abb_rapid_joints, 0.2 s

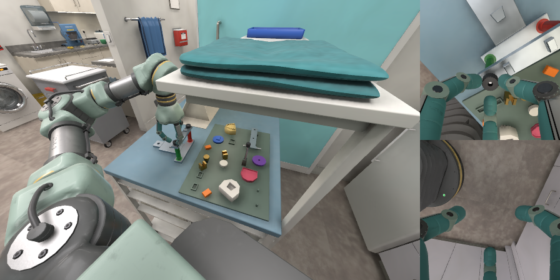R joints 84 102 -77 138 -122 116 -90, 233 -440 57, 0 0 -100, -3 -100 0, 70, tips 0 -43 147, 38 22 147, -37 21 147. L joints 94 76 -73 119 -131 138 7, 365 397 128, 0 0 -100, 97 24 0, 25, tips 0 20 147, 18 -10 146, -18 -10 146. Torso joints 303. Base. Head 34 40. Camera 93 48 477, 63 43 -65, 56 -83 0
T_ROB_R: MoveAbsJ [84.5,102.5,-76.7,138.4,-122.0,115.9,-90.4], vmax, fine, tool0;
T_ROB_R: g_MoveTo 70.5;
T_ROB_R: Set_thumb [0.0,-42.9,146.6];
T_ROB_R: Set_index [37.8,22.1,146.9];
T_ROB_R: Set_middle [-37.3,21.5,146.7];
T_ROB_L: MoveAbsJ [94.3,75.8,-73.1,119.1,-130.7,137.6,7.0], vmax, fine, tool0;
T_ROB_L: g_MoveTo 25.2;
T_ROB_L: Set_thumb [0.0,20.5,146.6];
T_ROB_L: Set_index [17.7,-10.0,146.5];
T_ROB_L: Set_middle [-18.3,-10.2,146.3];
Set_torso [302.8];
Set_base [0.0,0.0,0.0];
Set_head [34.3,40.1];

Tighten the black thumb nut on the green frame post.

T_ROB_R: g_MoveTo 70.4;
T_ROB_R: Set_thumb [0.0,-43.0,146.6];
T_ROB_R: Set_index [37.3,21.8,146.3];
T_ROB_R: Set_middle [-37.3,21.6,146.8];
T_ROB_L: MoveAbsJ [92.5,75.6,-70.8,119.1,-131.8,138.9,41.0], vmax, fine, tool0;
T_ROB_L: g_MoveTo 25.1;
T_ROB_L: Set_thumb [0.0,20.5,146.5];
T_ROB_L: Set_index [17.2,-9.9,146.4];
T_ROB_L: Set_middle [-18.2,-9.9,146.2];
Set_base [0.2,0.1,0.0];
